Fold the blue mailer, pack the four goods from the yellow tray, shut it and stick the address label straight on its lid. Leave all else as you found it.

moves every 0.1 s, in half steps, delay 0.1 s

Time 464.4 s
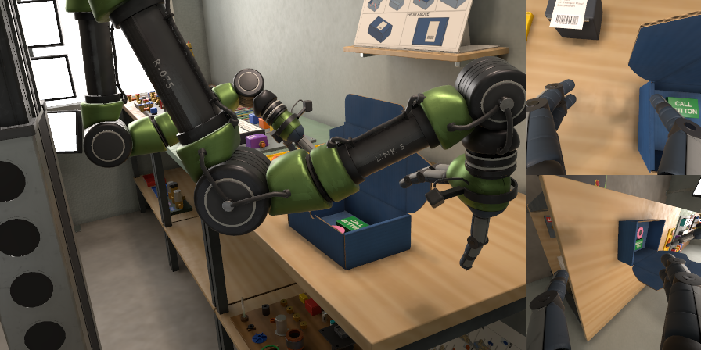C519 R554583420479572566463432563126t500425646i512574647m488574647e479560408 L518593543550582528541507409106t500562645i512439647m488439647e403565515

L470512659499450503500
L475512661499444503500
L476512663501442502500
L478512662501442502500
L479512664500442500500
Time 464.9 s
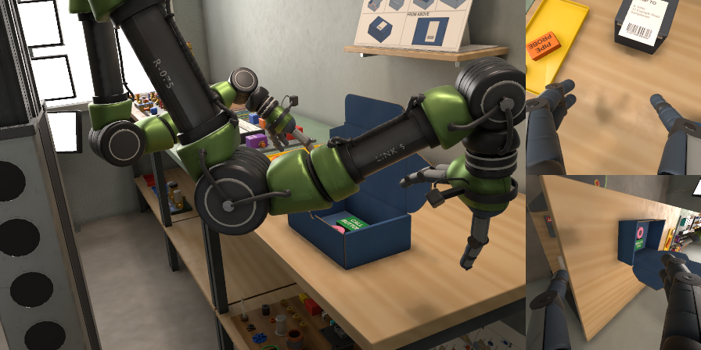C519 R554583420479572566463432563126t500425646i512574647m488574647e479560408 L511596577537583542569506428106t500562645i512439647m488439647e411565517

L479512664502444499500
L479516664502444499500
L480520662502444499500
L483530658502446499500
L489548652502450499500
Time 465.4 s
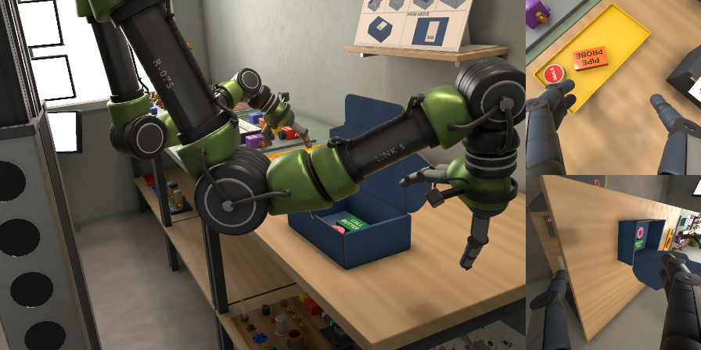C519 R554583420479572566463432563126t500425646i512574647m488574647e479560408 L507599609519583553590506458106t500562645i512439647m488439647e421565528

L492556633504462500500
L495552604503476501500
L497538572
L499524546502494499500
L500514526
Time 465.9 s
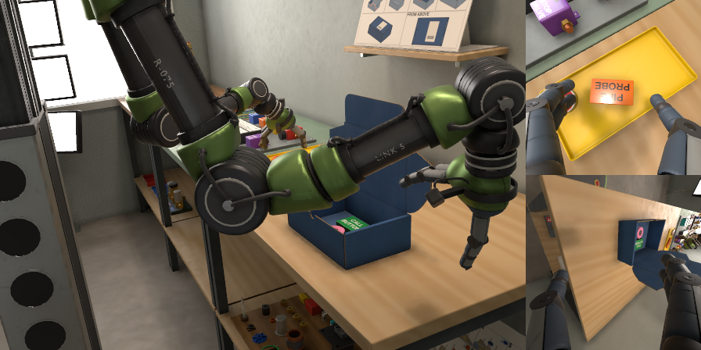C519 R554583420479572566463432563126t500425646i512574647m488574647e479560408 L506608631508582556597507477106t500562645i512439647m488439647e428562537

hold
hold
hold
hold
L500510500t500496500i500504500m500503500
L499522498t500495500i500505500m500504500
